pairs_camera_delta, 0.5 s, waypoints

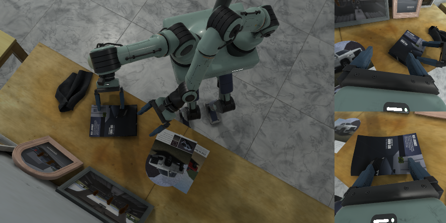R -251 -21 1443, 7 96 28, -100 9 -4, 94. L -83 48 1325, -72 55 41, -49 -83 26, 94. Camera 2131, 1 -30 -95

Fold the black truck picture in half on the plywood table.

R: position x=-3 y=-18 z=-48 rotation rx=+1.0 ry=-0.3 rz=+0.1 grip=+1 | L: position x=+1 y=+1 z=-2 rotation rx=+0.1 ry=+0.1 rz=-0.1
